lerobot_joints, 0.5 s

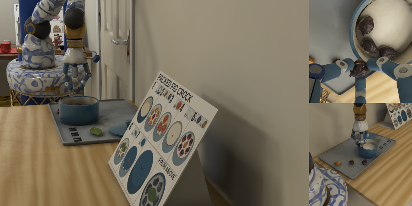R joints -52 36 -49 110 35 51 56, 476 104 913, -1 0 -100, 32 -95 0, 24, tips 0 -20 146, 17 10 146, -18 10 146. Torso joints 527. Base. Camera 2337 -142 1341, -93 27 -25, 28 96 1
{"j1.pos": -52.4, "j2.pos": 35.6, "j3.pos": -49.5, "j4.pos": 110.1, "j5.pos": 34.6, "j6.pos": 51.1, "j7.pos": 56.4, "grip.pos": 17, "thumb_x.pos": 0.0, "thumb_y.pos": -20.2, "thumb_z.pos": 146.2, "index_x.pos": 17.3, "index_y.pos": 9.8, "index_z.pos": 145.9, "middle_x.pos": -17.7, "middle_y.pos": 10.1, "middle_z.pos": 146.5, "t1.pos": 527.0, "forward.pos": 0.0, "left.pos": 0.0, "turn_left.pos": 0.0}

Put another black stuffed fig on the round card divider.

{"j1.pos": -45.8, "j2.pos": 48.2, "j3.pos": -49.6, "j4.pos": 95.3, "j5.pos": 42.4, "j6.pos": 57.2, "j7.pos": 76.7, "grip.pos": 7, "thumb_x.pos": 0.0, "thumb_y.pos": -16.4, "thumb_z.pos": 144.8, "index_x.pos": 13.0, "index_y.pos": 7.4, "index_z.pos": 144.0, "middle_x.pos": -12.3, "middle_y.pos": 6.9, "middle_z.pos": 144.1, "t1.pos": 527.0, "forward.pos": -0.1, "left.pos": -0.1, "turn_left.pos": 0.0}
